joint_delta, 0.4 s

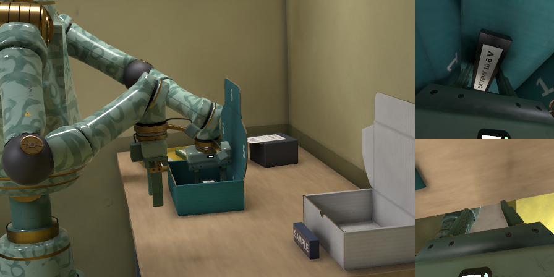R joints -2 48 -9 134 102 -139 92, 282 -312 965, 0 0 -100, 1 -100 0, 70. L joints 61 -1 -88 62 85 -107 10, 457 16 869, 7 24 -97, -100 3 -6, 52. Torso joints 433. Base. Camera 160 -1687 1377, 17 96 -21, 98 -18 -5

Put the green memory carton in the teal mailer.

L566543520624650360613500 B500500500
